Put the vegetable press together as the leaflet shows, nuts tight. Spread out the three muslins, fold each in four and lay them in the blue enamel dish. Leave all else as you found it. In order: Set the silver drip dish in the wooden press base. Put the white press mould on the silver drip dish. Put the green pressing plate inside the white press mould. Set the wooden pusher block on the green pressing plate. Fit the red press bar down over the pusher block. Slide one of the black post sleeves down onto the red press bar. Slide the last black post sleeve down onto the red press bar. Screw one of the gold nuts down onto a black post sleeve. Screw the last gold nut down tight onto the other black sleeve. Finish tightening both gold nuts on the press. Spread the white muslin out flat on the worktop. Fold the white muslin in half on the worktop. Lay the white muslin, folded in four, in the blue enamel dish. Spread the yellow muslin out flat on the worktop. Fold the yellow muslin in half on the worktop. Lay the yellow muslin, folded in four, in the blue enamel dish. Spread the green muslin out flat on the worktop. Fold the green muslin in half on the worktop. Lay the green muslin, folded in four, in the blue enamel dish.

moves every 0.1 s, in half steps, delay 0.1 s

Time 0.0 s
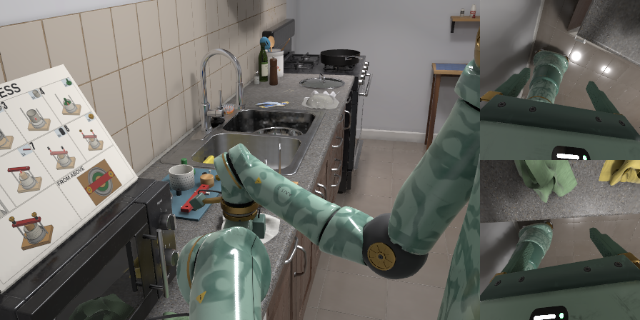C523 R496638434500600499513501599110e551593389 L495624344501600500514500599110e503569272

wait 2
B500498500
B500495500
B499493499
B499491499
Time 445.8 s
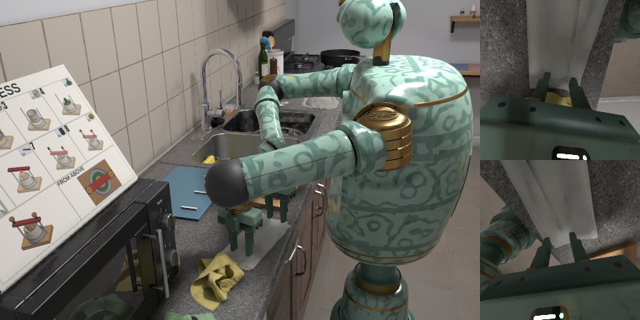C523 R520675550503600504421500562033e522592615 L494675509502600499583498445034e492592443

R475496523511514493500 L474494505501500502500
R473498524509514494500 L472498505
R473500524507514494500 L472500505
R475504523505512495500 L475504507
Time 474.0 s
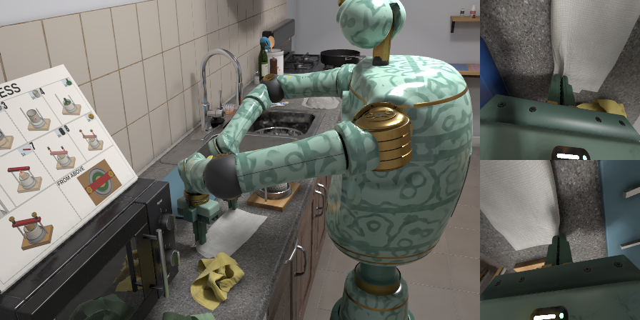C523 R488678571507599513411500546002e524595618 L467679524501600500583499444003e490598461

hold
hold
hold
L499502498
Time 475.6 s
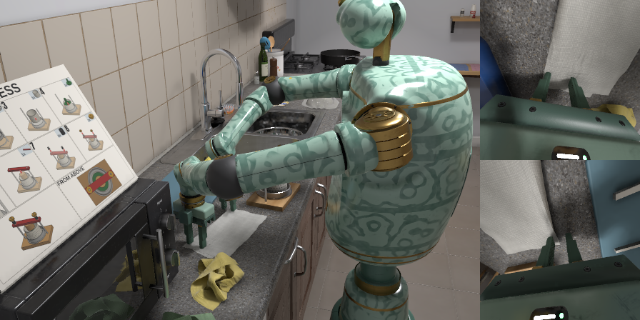C523 R484679573507599512411500546028e524596618 L463681526501600499583498444043e491600465

R493500504 L495500503
R497500503 L497500503
hold
hold
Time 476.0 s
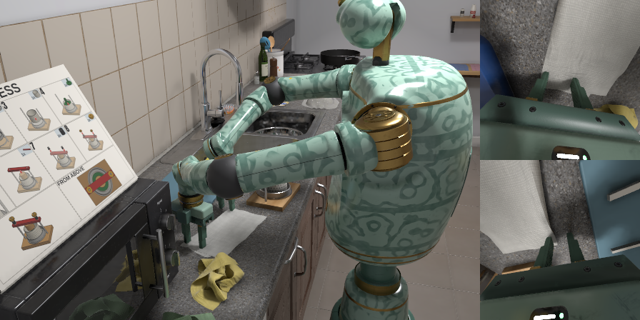C523 R483679574507599512411500546028e524596618 L462681527501600499583498444044e491600466

hold
R499492498 L500486500500496500500
R499482498501498502500 L502472499502492501500
R499474498499496502500 L506462498502484501500
R499468498497496503500 L507460496502474501500
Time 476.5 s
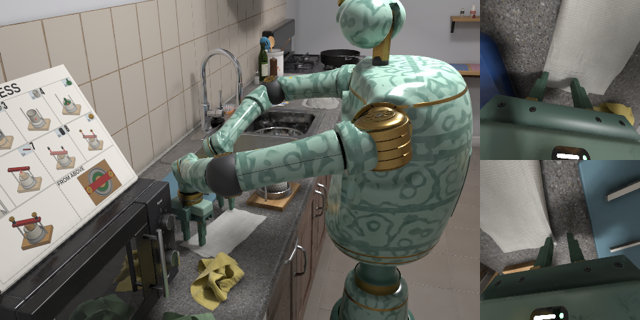C523 R483677574506599512411500546028e524595618 L462678527501600499585499447044e490599465

R499466496494492502500 L511468495501468502500
R499468496494488502500 L513480493500466500500e496474491
R501472496494486502500 L516486492499464498500
R501474498496484501500 L518486491500464500497
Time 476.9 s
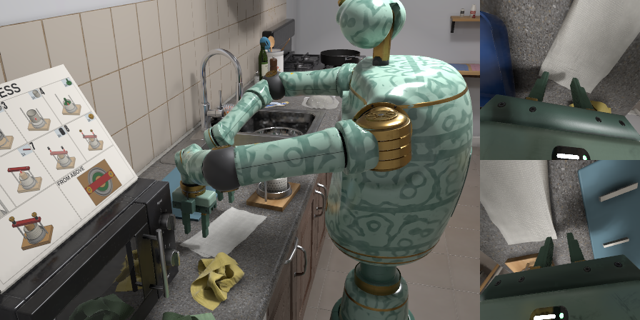C523 R483670573504600509409500540028e525591621 L465672526500600500594500466044e489593462

R503478497496482501500 L520490489500464500500
R501480498494482502500 L520492489502464499500
R501482496494482502500 L522494488502464499500
R503482497494482502500 L520494489500466500500
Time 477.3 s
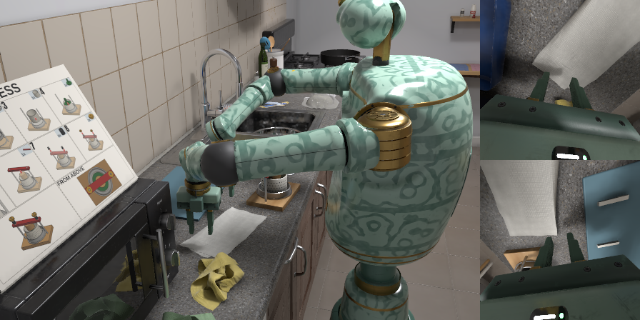C523 R483666573502600506404500529028e526590623 L468670524500600500600500493041e489589459

R503484497494482502500 L520496491500466500500
R503484497494482502500 L520498491500464500500
R503486497496480501500 L520498489499464498500
R503486495496480501505 L518500491499464498500
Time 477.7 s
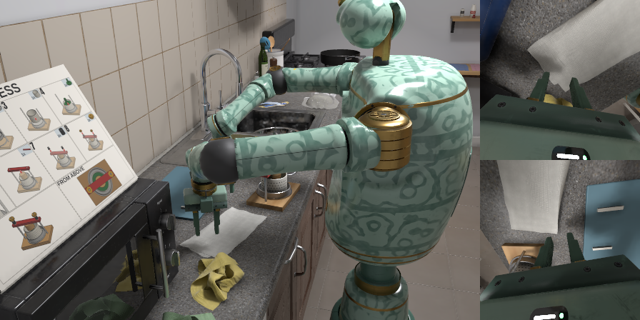C523 R483662572500600502401500515028e528589626 L473669521499600500598501519041e489587456

R501486496498482501500 L518502491500464500500
R501488498500482500503 L518502491500464500500
R501488498500482500500 L519502493500466500500
R501488498500482500503 L519504493500466500500
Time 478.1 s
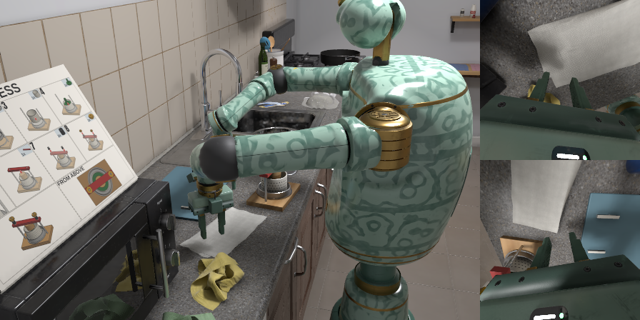C523 R483660571500600500400500501036e528588627 L476669520500600500590500545041e489585454

R501488498500482500500 L518506491500464500500
R501490496500480500504 L518506491502464499500
R501492496500480500500 L520508491502466499500
R501492496500482500500 L518510491500466500500
